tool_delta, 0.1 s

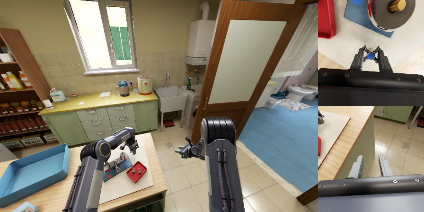R 144 683 521, -51 64 57, 75 0 66, 34. L -216 773 567, 0 100 1, -81 0 59, 30. Base. Camera 822, 0 51 86, 100 0 0

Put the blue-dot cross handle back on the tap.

R500500500500500500500 L507501457500500504470 B500500500
